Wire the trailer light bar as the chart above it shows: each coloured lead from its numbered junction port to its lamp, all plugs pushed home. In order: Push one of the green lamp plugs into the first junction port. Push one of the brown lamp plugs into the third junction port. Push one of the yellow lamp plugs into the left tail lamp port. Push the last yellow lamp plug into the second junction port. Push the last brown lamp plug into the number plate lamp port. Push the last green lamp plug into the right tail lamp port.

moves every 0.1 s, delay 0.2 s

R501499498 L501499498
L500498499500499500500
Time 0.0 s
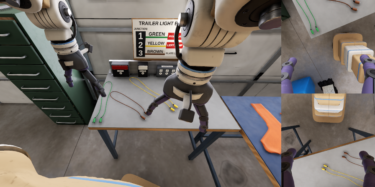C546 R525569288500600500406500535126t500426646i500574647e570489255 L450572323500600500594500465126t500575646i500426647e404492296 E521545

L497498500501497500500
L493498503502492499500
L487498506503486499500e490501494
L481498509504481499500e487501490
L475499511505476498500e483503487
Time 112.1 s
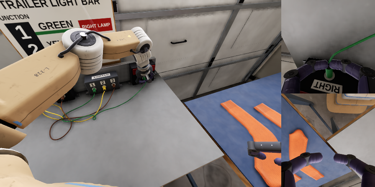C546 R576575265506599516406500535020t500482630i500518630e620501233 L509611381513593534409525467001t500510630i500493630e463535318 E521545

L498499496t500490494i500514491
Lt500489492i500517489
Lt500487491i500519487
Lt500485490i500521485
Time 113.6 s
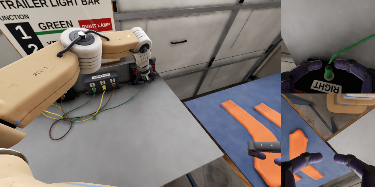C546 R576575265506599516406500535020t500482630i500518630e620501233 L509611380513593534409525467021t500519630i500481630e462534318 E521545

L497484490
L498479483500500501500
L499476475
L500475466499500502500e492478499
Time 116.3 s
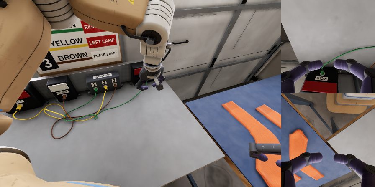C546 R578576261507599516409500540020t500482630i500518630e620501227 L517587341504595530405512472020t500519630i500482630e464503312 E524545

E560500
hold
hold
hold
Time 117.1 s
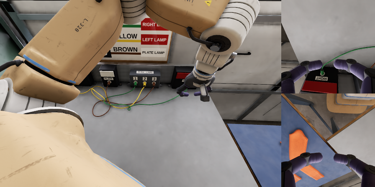C546 R586576234511599512427500568020t500482630i500518630e614501188 L555587329513595527401512506020t500519630i500482630e495503319 E544545

hold
hold
hold
hold
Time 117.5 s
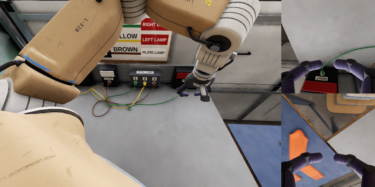C546 R586576234511599512427500569020t500482630i500518630e614501187 L555587329513595527401512506020t500519630i500482630e495503319 E544545

hold
hold
hold
hold
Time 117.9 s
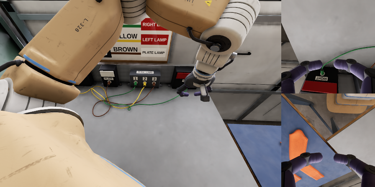C546 R586576234511599512427500569020t500482630i500518630e614501187 L555587329513595527401512506020t500519630i500482630e495503319 E544545

done
